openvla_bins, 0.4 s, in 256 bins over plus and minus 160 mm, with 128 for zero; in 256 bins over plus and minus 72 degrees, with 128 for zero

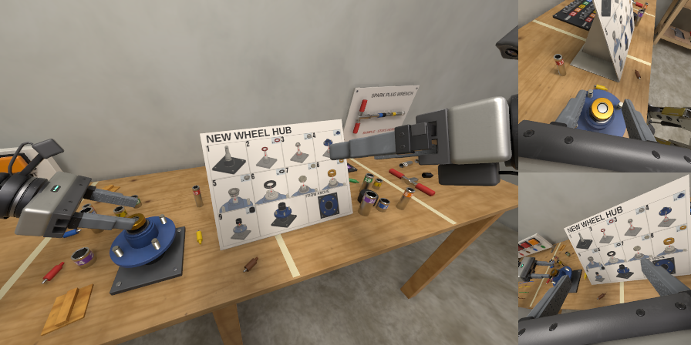R 153 -30 251, -54 3 84, 84 -5 54, 110. L -265 80 350, 71 32 63, 45 48 -75, 57. Base. Camera 1273, 0 -84 -54

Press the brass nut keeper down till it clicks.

128 128 128 128 128 128 255 128 126 127 128 128 128 133 128 128 128
